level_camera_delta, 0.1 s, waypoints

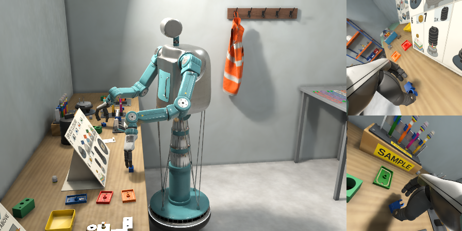R -489 729 2161, -1 100 1, -91 -1 41, 51, tips 15 14 124, 21 80 125, 4 80 125. L -222 732 1499, 0 100 0, -7 0 100, 49, tips 15 -14 124, 21 -79 126, 4 -79 125. Base. Camera 1639, 0 31 95, 100 0 0

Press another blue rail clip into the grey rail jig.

R502496502499447500497t500500500i500500500m500498500 L500500500500501500501t500501500i500500500m500500500 B500500500
